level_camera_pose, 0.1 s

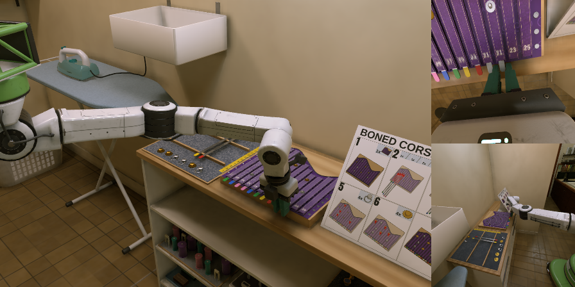R 166 712 901, 15 98 16, 73 1 -69, 15. Base. Camera 752, -1 48 88, 100 3 0
R542678475515598516573501431015 B500500500

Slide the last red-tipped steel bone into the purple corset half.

R542675475515598516573501431025
